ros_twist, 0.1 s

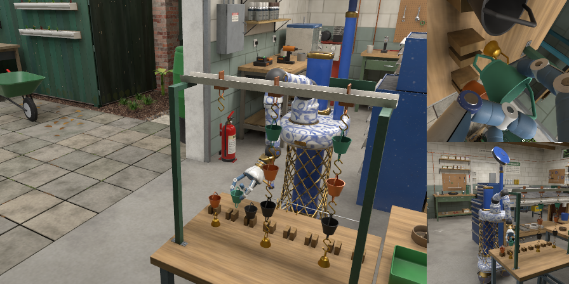R 618 -104 116, 69 -32 -65, 60 -26 76, 49, tips 0 29 102, 31 14 149, -32 13 148. Base. Camera 1873 475 910, -81 -46 -37, -49 87 0

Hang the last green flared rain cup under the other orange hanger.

twist: {linear: {x: -0.057, y: 0.072, z: 0.070}, angular: {x: 0.03, y: -0.12, z: 0.68}}
gripper: {position: 0.034}
thumb: {thumb_x: 0.000, thumb_y: 0.000, thumb_z: 0.000}
index: {index_x: 0.000, index_y: 0.000, index_z: 0.000}
middle: {middle_x: 0.000, middle_y: 0.000, middle_z: 0.000}
cmd_vel: {linear: {x: 0.000, y: 0.000}, angular: {z: 0.00}}
